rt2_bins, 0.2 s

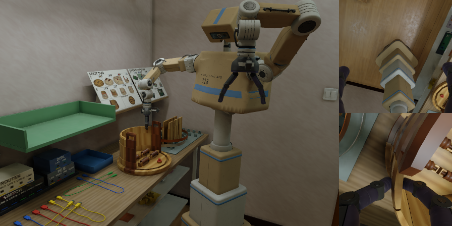R 236 -494 202, 1 2 -100, 55 83 3, 7, tips 0 -11 145, 0 13 146. L 335 400 561, 0 0 -100, 77 -64 0, 126, tips 0 75 146, 0 -74 147. Base. Camera 1030 982 716, -54 -81 -24, -84 55 2

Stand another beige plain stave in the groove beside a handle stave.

0 128 128 129 128 128 128 238 128 114 134 128 149 139 128 128 128 128 128 128 0 128 128 128 128 128 128 128 128 128
